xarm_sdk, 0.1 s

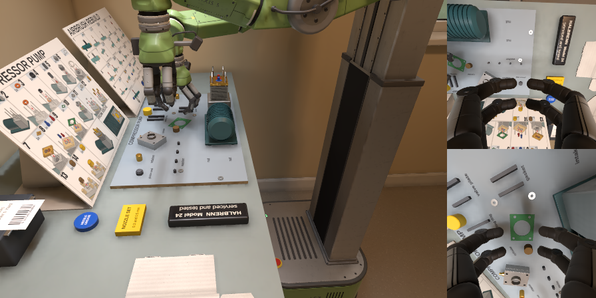R 491 -31 859, 0 -1 -100, -92 40 -1, 53, tips 18 -35 134, 18 34 134, -18 34 134, -18 -34 134. L 490 239 1010, 0 0 -100, -1 100 0, 14, tips 18 15 131, 18 -15 131, -18 -15 130, -18 15 131. Base. Camera 390 846 1278, -4 -83 -55, -100 5 0
right.set_servo_cartesian([491.5, -31.4, 859.3, -179.6, -0.3, -113.5])
right.set_gripper_position(355)
right.move_thumb(18.3, -34.6, 134.0)
right.move_index(18.4, 34.0, 133.7)
right.move_middle(-18.4, 33.9, 133.7)
right.move_ring(-18.4, -34.2, 133.8)
left.set_servo_cartesian([490.1, 238.8, 1010.5, 180.0, 0.0, -179.6])
left.set_gripper_position(94)
left.move_thumb(18.4, 15.1, 130.8)
left.move_index(18.4, -14.9, 130.7)
left.move_middle(-18.4, -15.1, 130.4)
left.move_ring(-18.4, 14.8, 130.6)
base.move(0.0, 0.0, 0.0)

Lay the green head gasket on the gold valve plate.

right.set_servo_cartesian([491.1, -30.7, 852.4, -180.1, 0.0, -114.8])
right.set_gripper_position(356)
right.move_thumb(18.3, -34.1, 133.5)
right.move_index(18.4, 34.3, 133.8)
right.move_middle(-18.4, 34.2, 133.8)
right.move_ring(-18.4, -34.3, 133.6)
left.set_servo_cartesian([490.0, 238.6, 1010.5, 180.0, -0.1, -179.6])
left.set_gripper_position(96)
left.move_index(18.4, -15.0, 130.6)
left.move_middle(-18.4, -15.2, 130.3)
left.move_ring(-18.4, 15.1, 130.7)
base.move(-0.1, -0.1, 0.0)
